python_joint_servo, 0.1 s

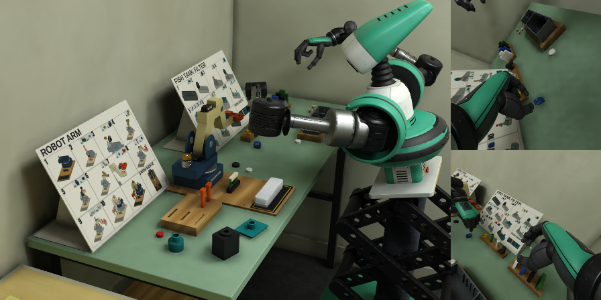R joints 117 110 -81 111 132 -57 -21, 453 -398 236, 26 45 -86, 85 31 42, 30, tips 15 24 125, 23 69 125, 6 70 125, -10 40 66, -22 39 60. L joints 115 29 -99 100 103 -45 -27, 514 -65 66, 20 -1 -98, 2 100 0, 10, tips 15 -29 124, 16 -64 125, 6 -44 75, -10 -40 66, -22 -39 59. Torso joints 144. Base. Camera -161 1858 910, 35 -84 -41, -92 -39 2
right.servo_j([2.037, 1.920, -1.410, 1.936, 2.308, -1.002, -0.372])
right.gripper.move(0.030)
right.move_thumb(0.015, 0.024, 0.125)
right.move_index(0.023, 0.069, 0.125)
right.move_middle(0.006, 0.070, 0.125)
right.move_ring(-0.010, 0.040, 0.066)
right.move_little(-0.022, 0.039, 0.060)
left.servo_j([2.001, 0.511, -1.734, 1.750, 1.790, -0.792, -0.475])
left.gripper.move(0.010)
left.move_thumb(0.015, -0.029, 0.124)
left.move_index(0.016, -0.064, 0.125)
left.move_middle(0.006, -0.044, 0.075)
left.move_ring(-0.010, -0.040, 0.066)
left.move_little(-0.022, -0.039, 0.059)
torso.move(0.144)
base.move(0.000, 0.000, 0.000)

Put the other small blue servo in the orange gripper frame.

right.servo_j([2.039, 1.932, -1.422, 1.900, 2.340, -1.031, -0.422])
right.gripper.move(0.031)
right.move_middle(0.006, 0.069, 0.125)
right.move_little(-0.021, 0.039, 0.060)
left.servo_j([1.984, 0.510, -1.742, 1.750, 1.774, -0.777, -0.475])
left.gripper.move(0.009)
left.move_thumb(0.015, -0.030, 0.124)
left.move_index(0.015, -0.064, 0.125)
left.move_ring(-0.010, -0.040, 0.065)
left.move_little(-0.021, -0.039, 0.060)
